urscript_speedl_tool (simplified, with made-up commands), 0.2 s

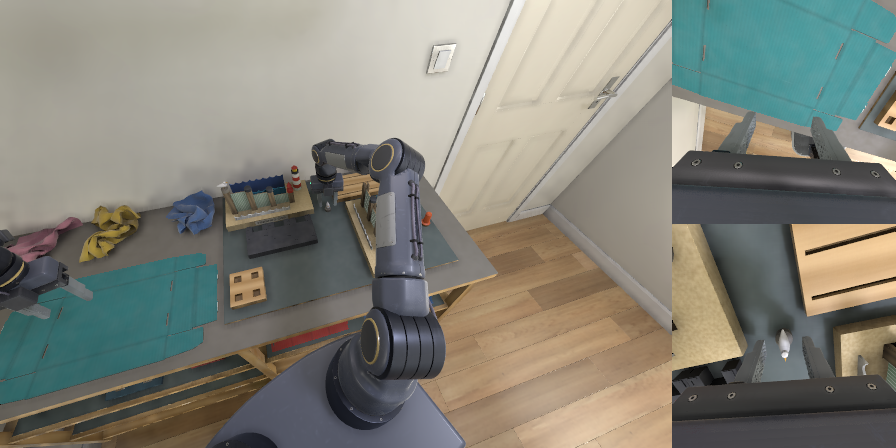R -30 696 664, 0 100 0, 99 0 14, 44. L -578 530 208, 1 100 0, 86 0 50, 67. Base. Head -36 51. Camera 747, 0 78 63, 100 0 0

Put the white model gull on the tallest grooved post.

right: speedl(in_tool([-0.005, -0.004, 0.082, 0.00, 0.00, 0.00]), a=5)
right: rq_move(153)
left: speedl(in_tool([0.000, 0.000, 0.000, 0.00, 0.00, 0.00]), a=5)
left: rq_move(99)
set_base([0.000, 0.000, 0.00])
set_head([0.00, 0.00])
